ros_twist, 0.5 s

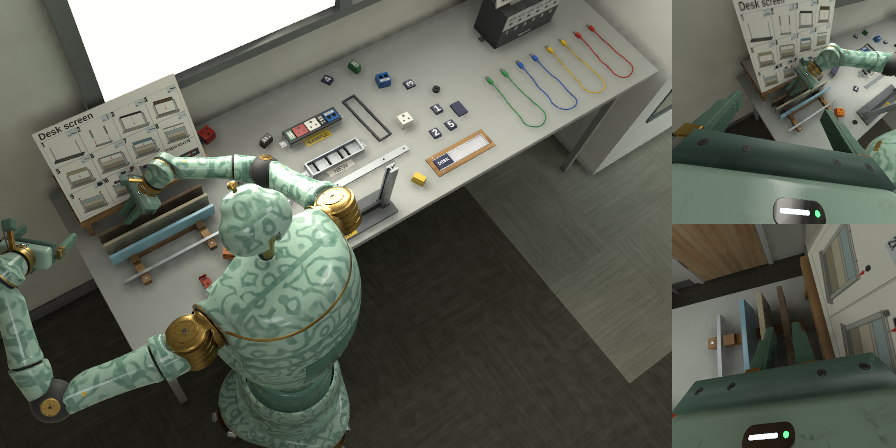R 606 86 852, 16 69 -71, 97 -22 0, 23. L 519 309 1172, 45 -65 -61, -82 -57 0, 110. Base. Camera -389 429 2642, 27 -38 -88, -72 -69 8

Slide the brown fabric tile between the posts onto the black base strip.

right_twist: {linear: {x: 0.000, y: 0.000, z: -0.060}, angular: {x: 0.00, y: 0.00, z: 0.00}}
right_gripper: {position: 0.023}
left_twist: {linear: {x: 0.000, y: 0.000, z: 0.000}, angular: {x: 0.00, y: 0.00, z: 0.00}}
left_gripper: {position: 0.110}
cmd_vel: {linear: {x: 0.000, y: 0.000}, angular: {z: 0.000}}
